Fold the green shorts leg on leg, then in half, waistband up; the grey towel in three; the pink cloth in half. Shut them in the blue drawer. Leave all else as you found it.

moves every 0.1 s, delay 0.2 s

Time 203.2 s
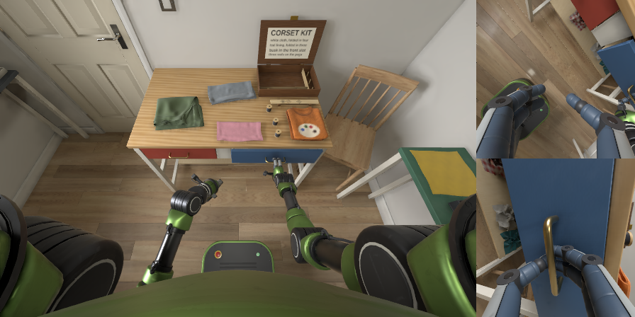C560 R553736381501530595500405530000t500492641i512498642m488498642e553655260 L469696319501596527572481567032t500525645i512476646m488476646e432649209 E500560

R500498490t500513492i500495496
R500498490
R500498490m500495497
R500498490t500512492
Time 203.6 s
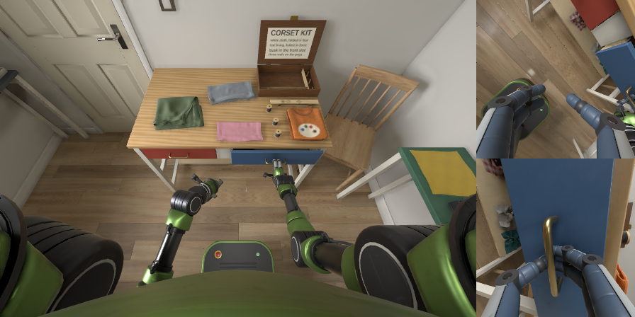C560 R553736378501530595500405530000t500492640i512498641m488498641e553656258 L469696319501596527572481567032t500525645i512476646m488476646e432649209 E500560

R500498490i500496497
R500498490m500495497
R500498490i500496498m500496497
R500498490t500511493i500496498
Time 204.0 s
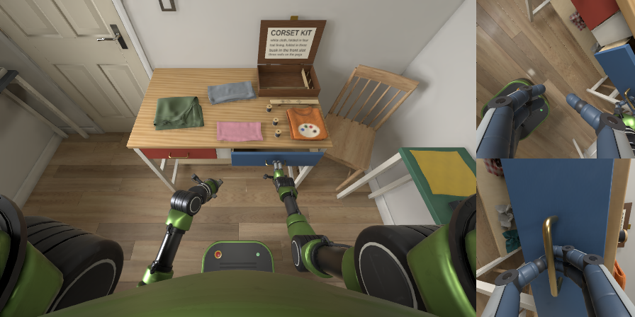C560 R553736376501530595500405530000t500492640i512498641m488498641e553656255 L469696319501596527572481567032t500525645i512476646m488476646e432649209 E500560

R500499490
R500498490
R500498490
R500498490i500497498m500496498
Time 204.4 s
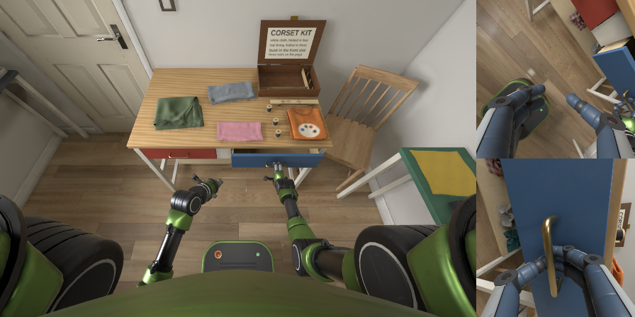C560 R553736373501530595500405530000t500492639i512498641m488498641e553656252 L469696319501596527572481567032t500525645i512476646m488476646e432649209 E500560

R500499490t500511493m500497498
R499499490
R499498490t500510493
R500498490
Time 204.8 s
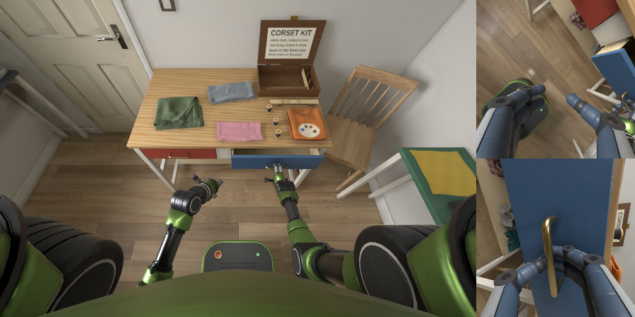C560 R553736371501530595500405530000t500492639i512498640m488498641e553656250 L469696319501596527572481567032t500525645i512476646m488476646e432649209 E500560

R500498490t500510494
R500499490
R500498490i500498499
R500498490
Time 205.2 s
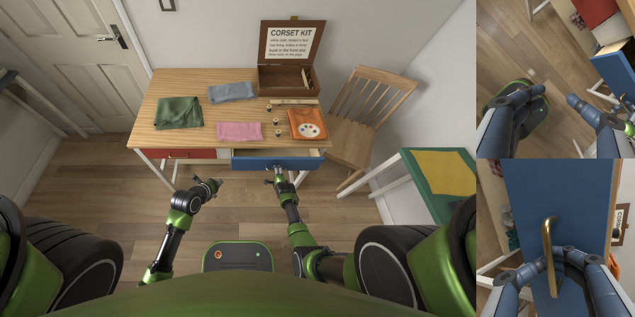C560 R553736368501530595500405530000t500492639i512498640m488498640e553657247 L469696319501596527572481567032t500525645i512476646m488476646e432649209 E500560

R500498490
R500499490
R500499490
R500498490
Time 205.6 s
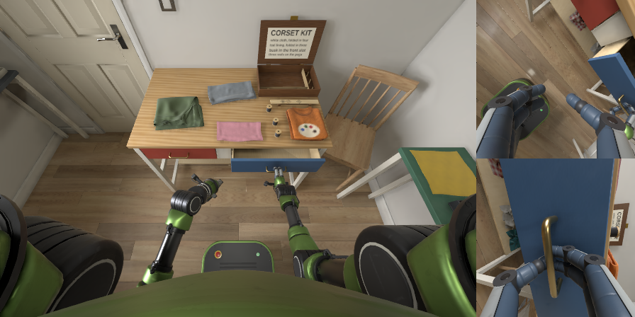C560 R553736366501530595500405530000t500492639i512499640m488498640e553657245 L469696319501596527572481567032t500525645i512476646m488476646e432649209 E500560

R500498490
R500498490
R499499490
R499499490
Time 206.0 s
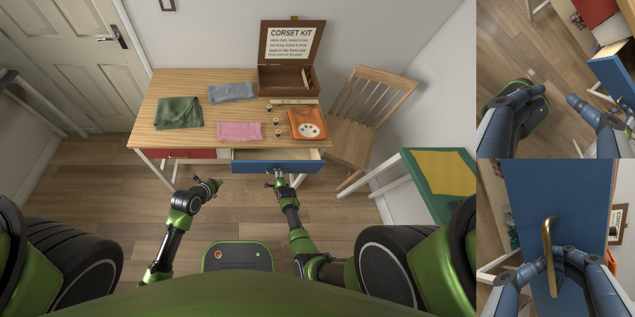C560 R553736364501530595500405530000t500492639i512499640m488498640e553657242 L469696319501596527572481567032t500525645i512476646m488476646e432649209 E500560

R500498490
R500498490
R500498490
R500499490
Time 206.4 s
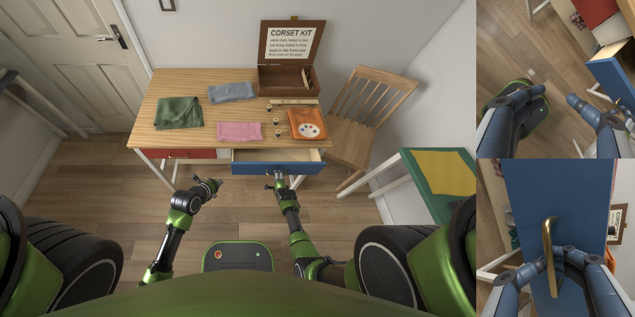C560 R553736361501530595500405530000t500492639i512499640m488498640e553656240 L469696319501596527572481567032t500525645i512476646m488476646e432649209 E500560

R500499490
R500498490
R500498490
R500499490
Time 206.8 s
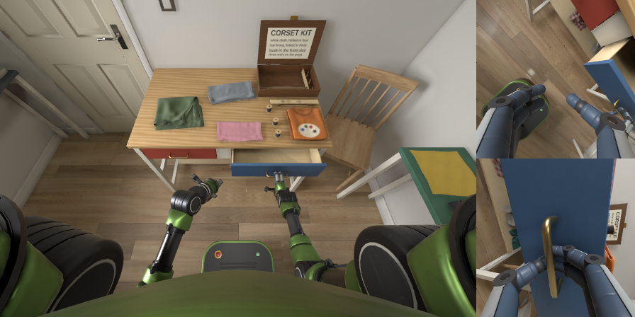C560 R553736359501530595500405530000t500492639i512499640m488498640e553656237 L469696319501596527572481567032t500525645i512476646m488476646e432649209 E500560

R500499490
R499499490
R499498490
R500498490
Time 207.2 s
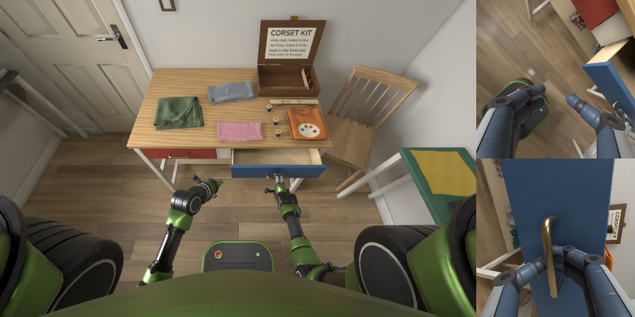C560 R553736356501530595500405530000t500492639i512499640m488498640e553656235 L469696319501596527572481567032t500525645i512476646m488476646e432649209 E500560

R500498490
R500499490
R500499489
R500499489
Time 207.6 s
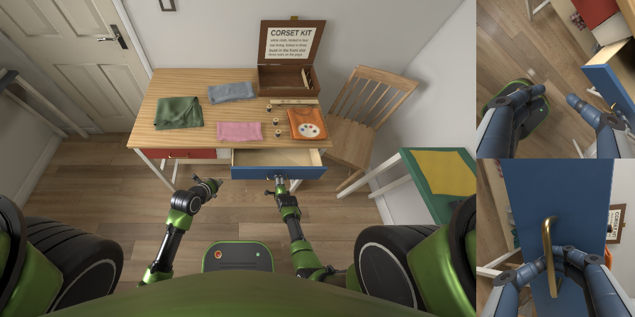C560 R553736354501530595500405530000t500492639i512499640m488498640e553656233 L469696319501596527572481567032t500525645i512476646m488476646e432649209 E500560

R500498490
R500498490
R500498490
R499499490
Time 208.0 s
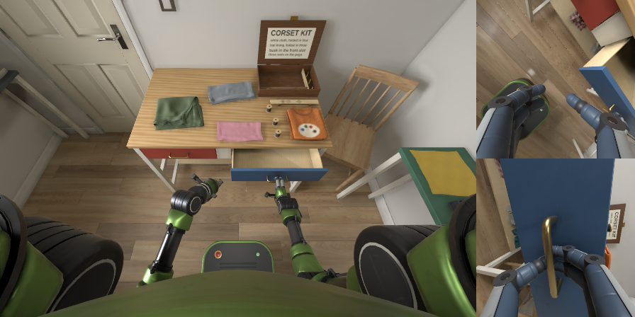C560 R553736351501530595500405530000t500492639i512499640m488498640e553656231 L469696319501596527572481567032t500525645i512476646m488476646e432649209 E500560

R499499490
R500498490
R500498490
R500498490
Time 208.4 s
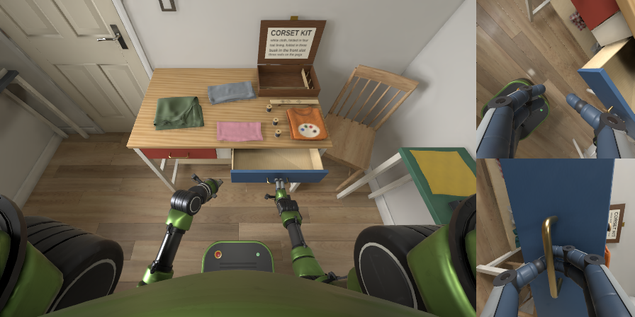C560 R553736349501530595500405530000t500492639i512499640m488498640e553655228 L469696319501596527572481567032t500525645i512476646m488476646e432649209 E500560

R500498490
R500498490
R500498490
R499499490
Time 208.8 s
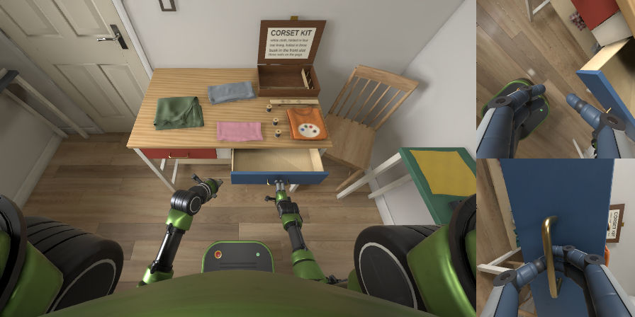C560 R553736346501530595500405530000t500492639i512499640m488498640e553655226 L469696319501596527572481567032t500525645i512476646m488476646e432649209 E500560

R499499490
R500499490
R500498490
R500498490
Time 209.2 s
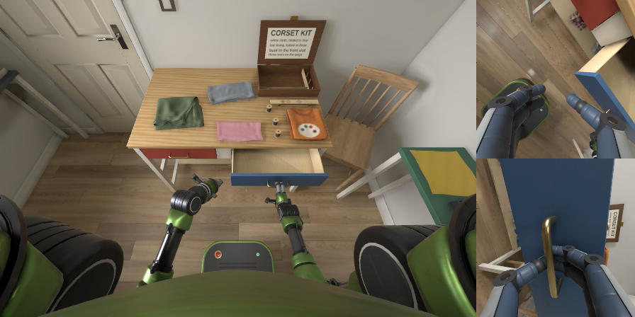C560 R552736344501530595500405530000t500492639i512499640m488498640e553654224 L469696319501596527572481567032t500525645i512476646m488476646e432649209 E500560

R500498490
R500499491
R500499490
R499499490
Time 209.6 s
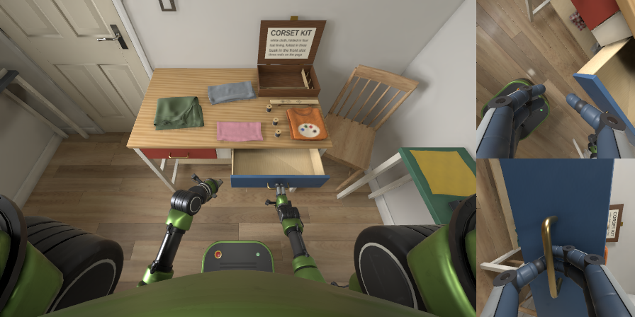C560 R553736341501530595500405530000t500492639i512499640m488498640e553654222 L469696319501596527572481567032t500525645i512476646m488476646e432649209 E500560

R499498490t500510494
R500498490
R500498490
R500499490
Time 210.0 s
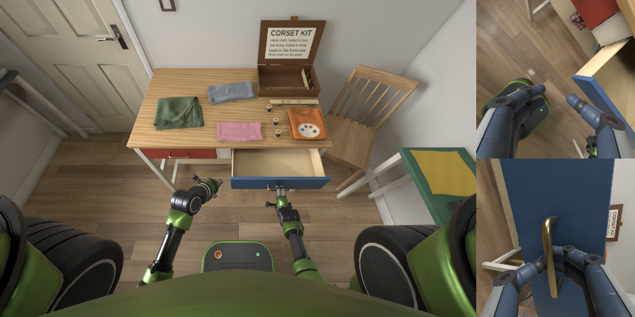C560 R552736339501530595500405530000t500492639i512499640m488498640e553653220 L469696319501596527572481567032t500525645i512476646m488476646e432649209 E500560

R499499490
R499498490
R500498490
R500498491
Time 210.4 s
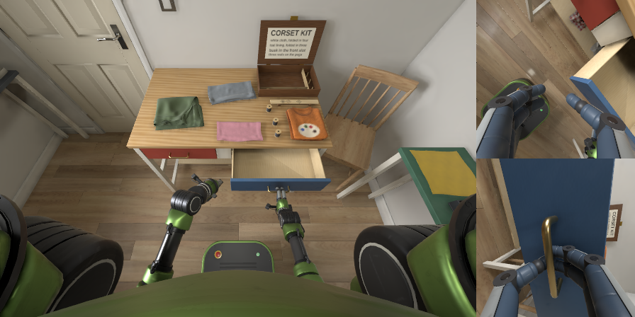C560 R553736336501530595500405530000t500492638i512499640m488498640e553653217 L469696319501596527572481567032t500525645i512476646m488476646e432649209 E500560

R500499491
R499499490
R500499490
R500498490
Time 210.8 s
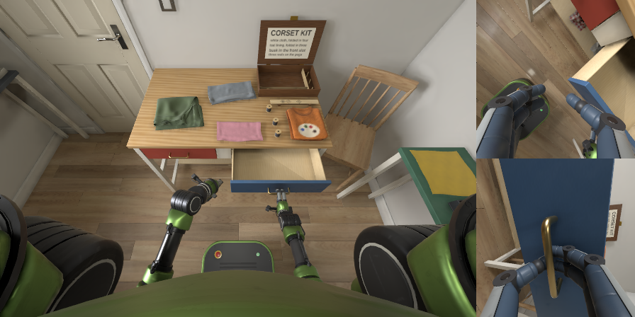C560 R552736334501530595500405530000t500492639i512499640m488498640e553652216 L469696319501596527572481567032t500525645i512476646m488476646e432649209 E500560

R500498490
R499498490
R499499490
R500499490
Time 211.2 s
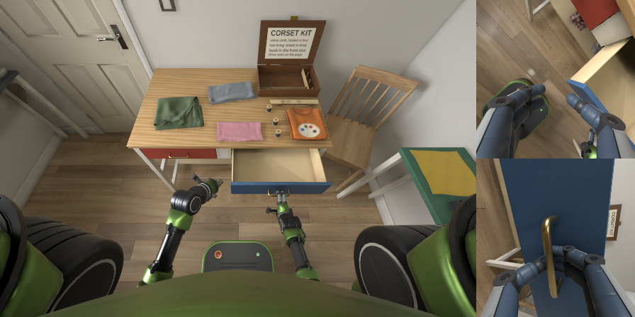C560 R553736331501530595500405530000t500492638i512499640m488498640e553651213 L469696319501596527572481567032t500525645i512476646m488476646e432649209 E500560

R500499490
R500498490
R499498490
R500498491
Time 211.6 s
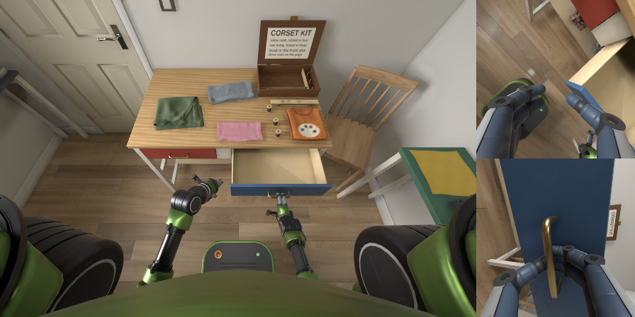C560 R552736329501530595500405530000t500492638i512499640m488498640e553651211 L469696319501596527572481567032t500525645i512476646m488476646e432649209 E500560

R500499491
R500499490
R499499490
R499498490
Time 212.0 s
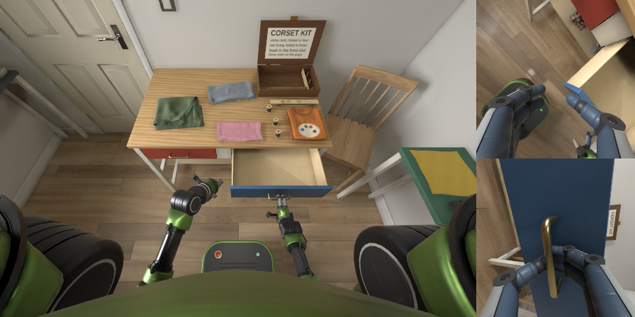C560 R552736326501530595500405530000t500492638i512499640m488498640e553650210 L469696319501596527572481567032t500525645i512476646m488476646e432649209 E500560

R500498491
R500498491
R500499490
R499499490
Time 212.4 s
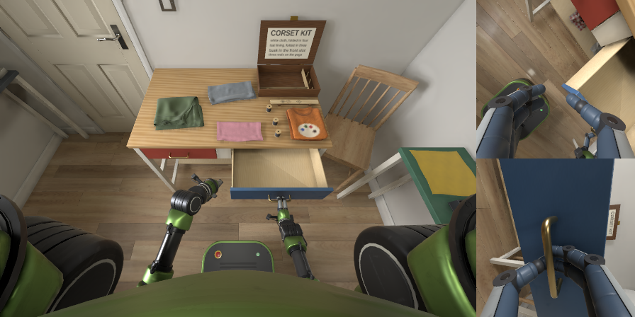C560 R552736324501530595500405530000t500492638i512499640m488498640e554649208 L469696319501596527572480567032t500525645i512476646m488476646e432649209 E500560

R499499490
R500498490
R500498490
R500499490
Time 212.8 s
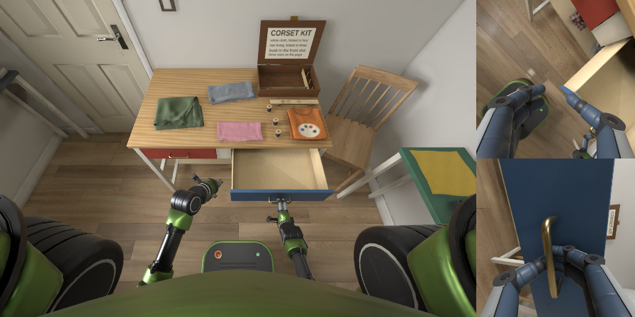C560 R552736321501530595500405530000t500492638i512499640m488498640e554648206 L469696319501596527572480567032t500525645i512476646m488476646e432649209 E500560

R499499490
R499499490
R500499490
R500498491
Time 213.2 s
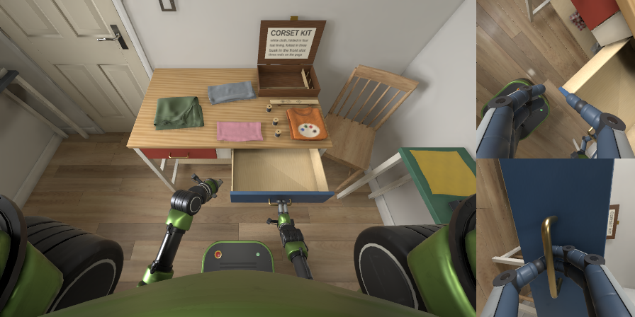C560 R552736319501530595500405530000t500492638i512499640m488498640e554647204 L469696319501596527572480567032t500525645i512476646m488476646e432649209 E500560

R500498491
R499498491
R499499490
R500499490
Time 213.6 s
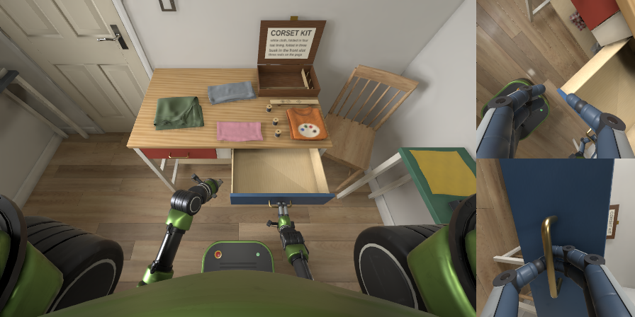C560 R552736316501530595500405530000t500492638i512499640m488498640e554647202 L469696319501596527572480567032t500525645i512476646m488476646e432649209 E500560

R500499490
R500498491
R499498491
R500499490
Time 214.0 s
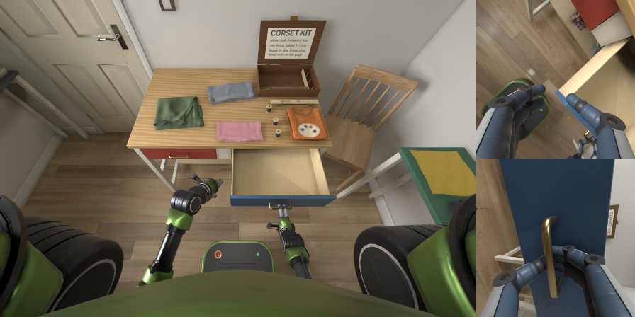C560 R552736314501530595500405530000t500492638i512499640m488498640e554646201 L469696319501596527572480567032t500525645i512476646m488476646e432649209 E500560

R500499490
R500499490
R499499490
R499499490
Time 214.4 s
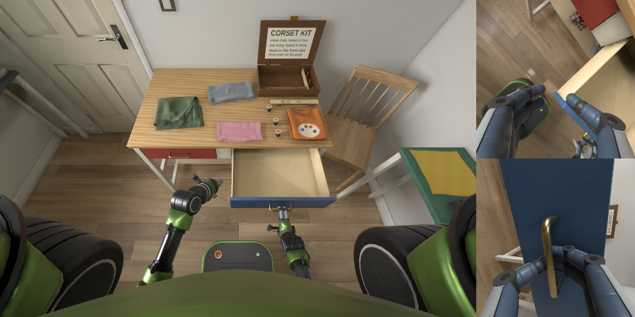C560 R552736311501530595500405530000t500492638i512499640m488498640e554645199 L469696319501596527572481567032t500525645i512476646m488476646e432649209 E500560

R500499490
R500499491
R500499490
R500499490
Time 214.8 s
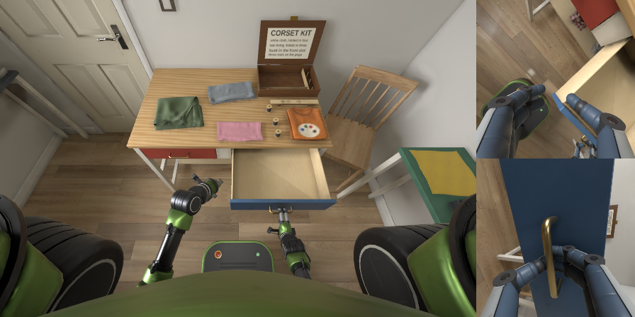C560 R552736309501530595500405530000t500492638i512499640m488498640e555644197 L469696319501596527572480567032t500525645i512476646m488476646e432649209 E500560

R500499490
R500498491
R499498491
R499499491
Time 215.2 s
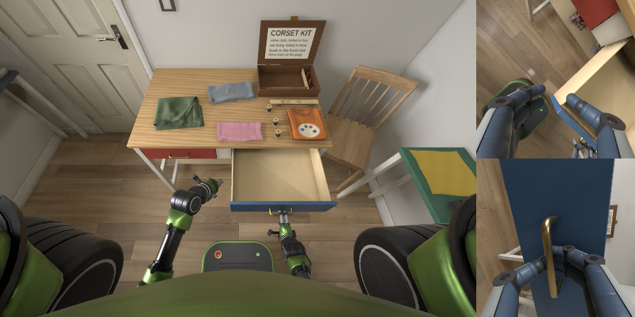C560 R552736306501530595500405530000t500492638i512499640m488498640e555643196 L469696319501596527572480567032t500525645i512476646m488476646e432649209 E500560

R499499490
R500499490
R500498490
R500498490
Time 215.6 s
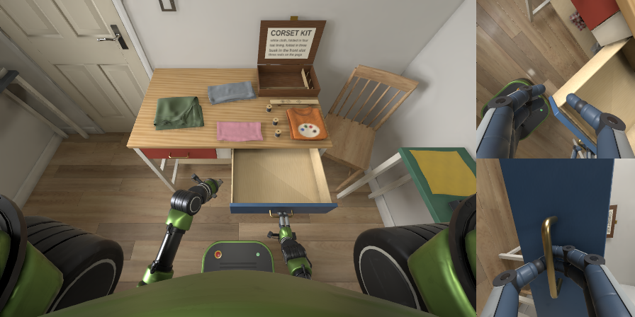C560 R552736304501530595500405530000t500492638i512499640m488498640e557642194 L469696319501596527572480567032t500525645i512476646m488476646e432649209 E500560

R500499491
R500499491
R500499491
R500498490e509496495
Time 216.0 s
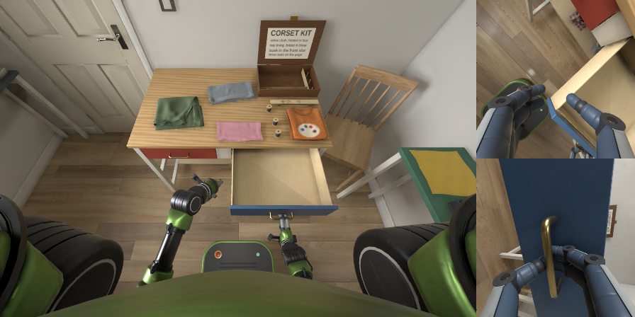C560 R552736301501530595500405530000t500492638i512499640m488498640e557641193 L469696319501596527572480567032t500525645i512476646m488476646e432649210 E500560

R499499490e513496495
R499499490e516496496
R500499491e518496497
R500499490e523496499
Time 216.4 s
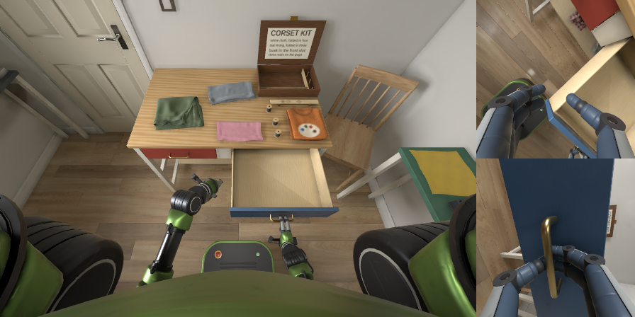C560 R552736299501530595500405530000t500492638i512499640m488498640e559640192 L469696319501596527572480567032t500525645i512476646m488476646e432649210 E500560

R500499490e529496502
R500499491e535496505
R500499492e541496510
R500498494e543497514
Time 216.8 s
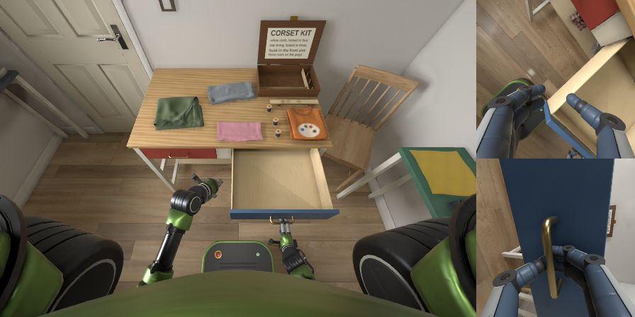C560 R552736296500530595500405530000t500492638i512499640m488498640e566639191 L469696319501596527572480567032t500525645i512476646m488476646e432649210 E500560

R501498495e533498512
Re520498507
hold
hold
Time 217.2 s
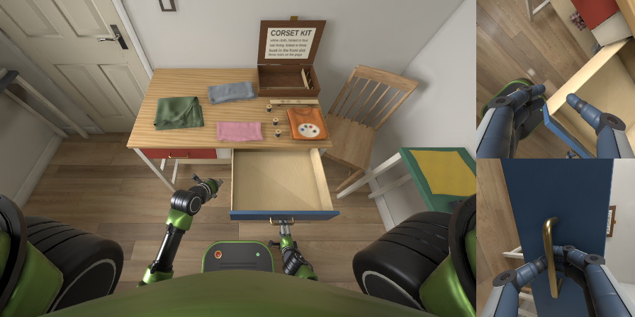C560 R552736294500530595500405530000t500492639i512499640m488498640e578638195 L469696319501596527572481567032t500525645i512476646m488476646e432649209 E500560

hold
hold
hold
hold
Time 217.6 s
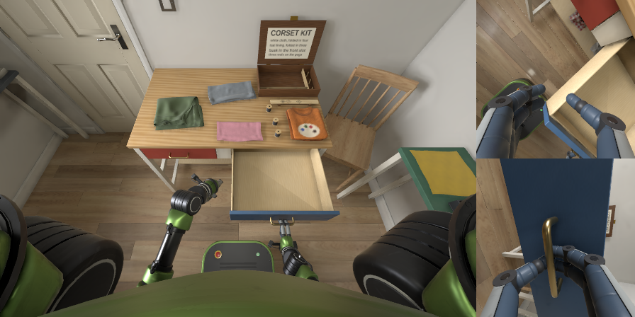C560 R552736294500530595500405530000t500491639i512499640m488498640e580638196 L469696319501596527572481567032t500525645i512476646m488476646e432649209 E500560

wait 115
R500499499500500500500
hold
R500499499
hold
R500500500500500500500
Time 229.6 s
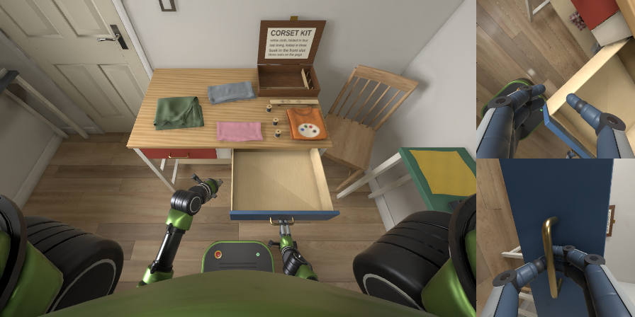C560 R552736295501530596500404530000t500492639i512499640m488498640e579639196 L469696319501596527572481567032t500525645i512476646m488476646e432649209 E500560

hold
hold
hold
hold
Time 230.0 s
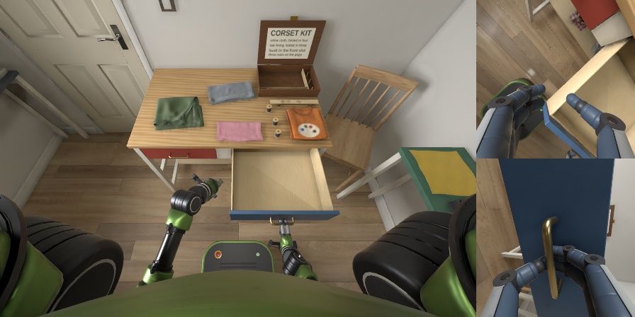C560 R552736295501529596500404529000t500492638i512499640m488498640e578639196 L469696319501596527572480567032t500525645i512476646m488476646e432649210 E500560

R500500500500500500500
hold
hold
hold
Rt500507495i500499499m500498499
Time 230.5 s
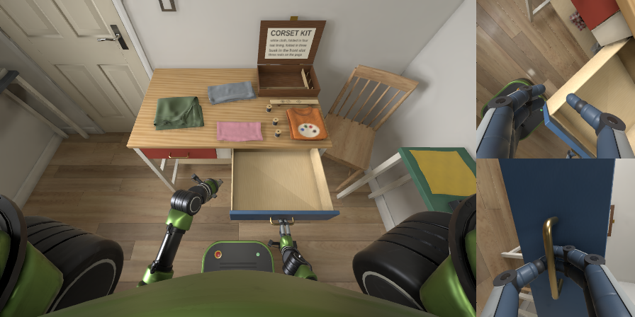C560 R552736295501529596500404529000t500493638i512499640m488498641e577639196 L469696319501596528572480567032t500525645i512476646m488476646e432649210 E500560

Rt500494501i500513504m500512504
Rt500474506i500531508m500530508
Rt500466506i500544507m500543507
Rt500469505i500534503m500534503
R499499501t500483502i500525500m500526500
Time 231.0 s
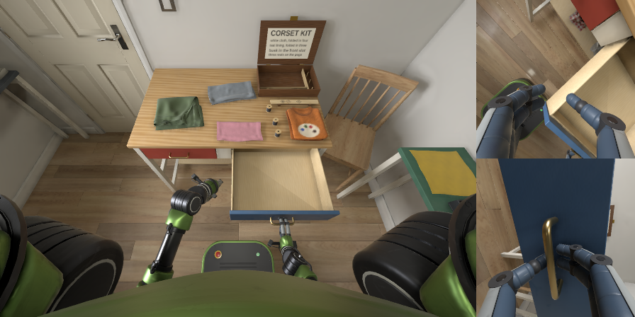C560 R552736295501529596500404529017t500480641i512515645m488514646e578639196 L469696319501596528572480567032t500525645i512476646m488476646e432649210 E500560

Rt500494501i500514499m500515498
Rt500500501i500508499
Ri500503499m500504498
Rt500502500i500500499m500500499
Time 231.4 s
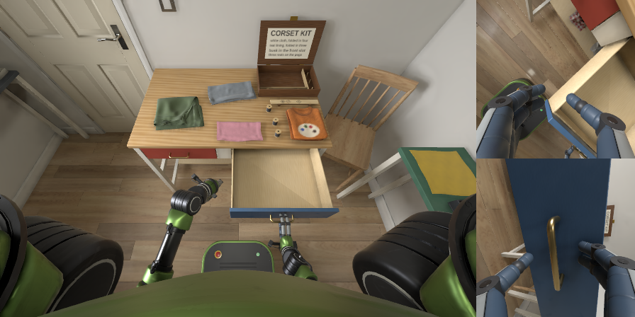C560 R552736295501529596500404529068t500457645i512542647m488542647e578639196 L469696319501596528572480567032t500525645i512476646m488476646e432649210 E500560

Rt500502500i500498499m500498499
Ri500497500m500495501
Ri500496500m500494501
Rt500501500i500496501
hold
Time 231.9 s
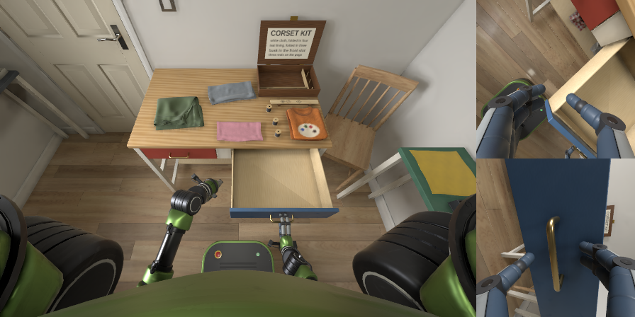C560 R552736295501529596500404529068t500459645i512543646m488545645e578639196 L469696319501596528572480567032t500525645i512476646m488476646e432649210 E500560

Rt500501500i500497500m500498500
Ri500498500
hold
hold
hold
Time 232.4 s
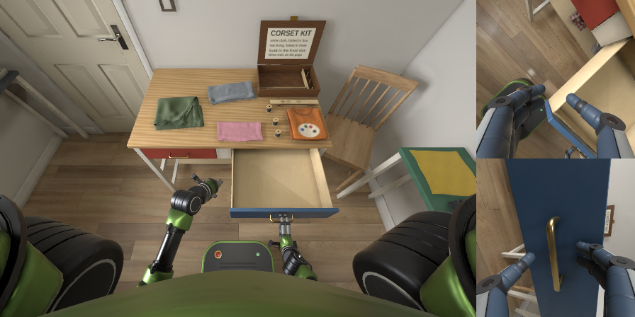C560 R552736295501529596500404529061t500460645i512538646m488539646e578639196 L469696319501596528572480567032t500525645i512476646m488476646e432649210 E500560

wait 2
R500499499499500500500
R501498494497500500500
R501497489493500500500
R500496485490500500500
R499496484488500500500
R499496484487500500500e514491496
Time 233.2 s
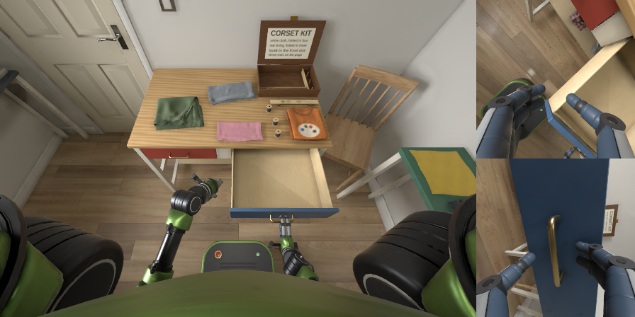C560 R552736294501532595500405532061t500460645i512538646m488539646e580638195 L469696319501596528572480567032t500525645i512476646m488476646e432649210 E500560

R498495485486500500500e498492487
R497493486486500500500e486492480
R495490487486500500500e485492481
R495484488487500500500e491492484
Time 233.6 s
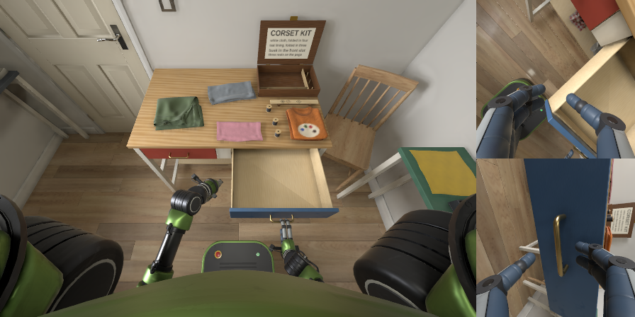C560 R552735287501548588500412548061t500460645i512538646m488538646e586634194 L469696319501596528572481567032t500525645i512476646m488476646e432649210 E500560

R494479489487500500500e498491487
R494474491488500500500
R494472493489500500500
R494471494491500500500
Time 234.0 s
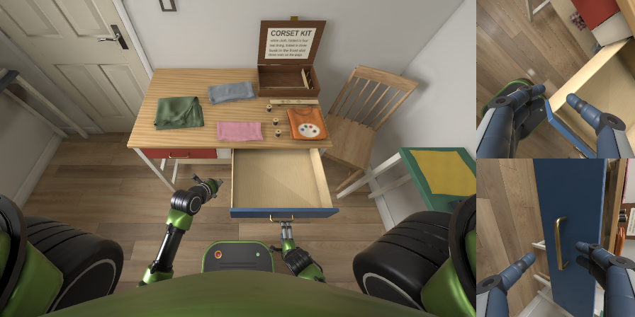C560 R551729283501561579500421561061t500460645i512538646m488538646e583632189 L469696319501596528572480567032t500525645i512476646m488476646e432649210 E500560

R494472496493500500500
R495476497494500500500
R496482498
R498489499498500500500
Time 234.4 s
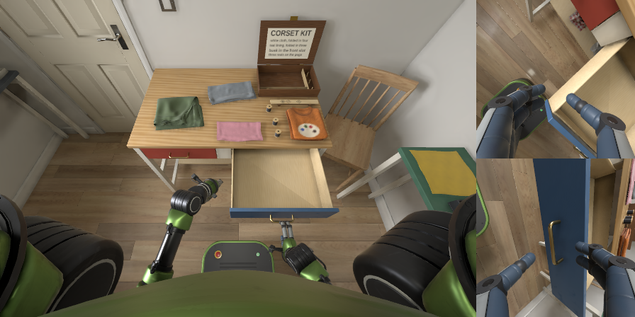C560 R549720281501569572500428569061t500460645i512538646m488538646e586629187 L469696319501596528572480567032t500525645i512476646m488476646e432649210 E500560

R499495500
hold
hold
hold
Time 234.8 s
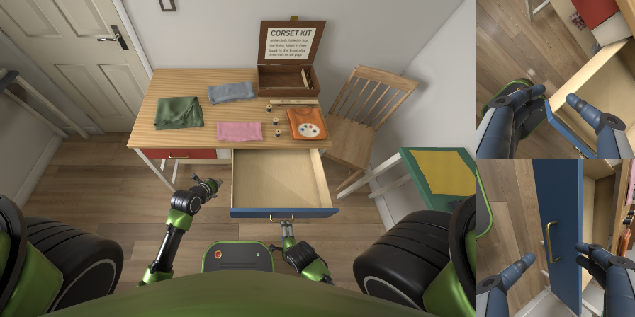C560 R548716281501571570500430571061t500460645i512538646m488538646e587628187 L469696319501596528572480567032t500525645i512476646m488476646e432649210 E500560

hold
hold
R500501501
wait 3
R498497502499503502500 L497499503502502503500t500506500i500494500m500494500
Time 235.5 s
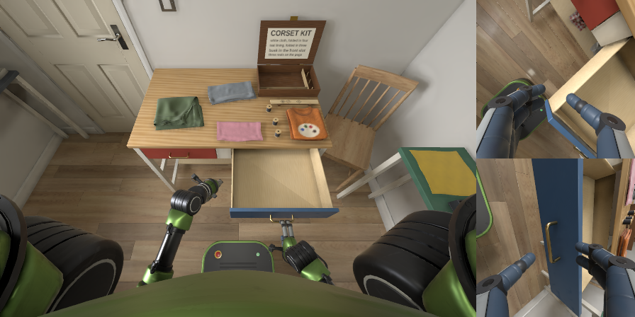C560 R548716281501571571500429571061t500460645i512538646m488538646e586628186 L469696319501596528572480567032t500525645i512476646m488476646e432649210 E500560

R496493504498506504500 L495499506503505507500t500514500i500486500m500486500
R494489506497510506500 L491498510506509511500
R493486508497512508500 L489497512507511514500
R492483509496514510500 L488496515508513517500
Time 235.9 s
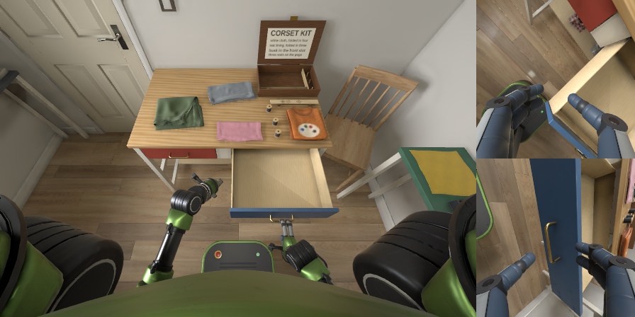C560 R548716281501571570502430571061t500460645i512538646m488538646e585628186 L469696320499596529573481566037t500527645i512474646m488474647e432649210 E500560

R492481510496515511500 L488495516509514518500m500498500
R491480510496515512500 L489494516509515518500
R492480511496514511500 L489493516509514518500
R492481511497513511500 L491492516508514518500
